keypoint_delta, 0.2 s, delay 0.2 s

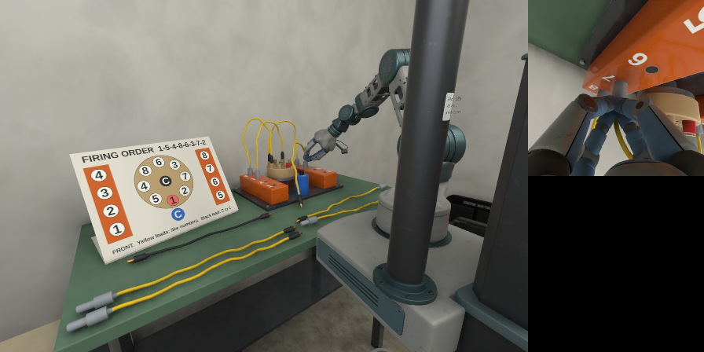R 200 229 1099, -58 72 39, -78 -34 -53, 4, tips 0 -10 160, 6 0 159, 0 13 159, -13 0 159. Base. Camera 355, -1 27 96, 100 5 0

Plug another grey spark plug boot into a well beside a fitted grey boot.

R499513502500502493507505499t500511495i487500493m500488495r513500494 B500500500
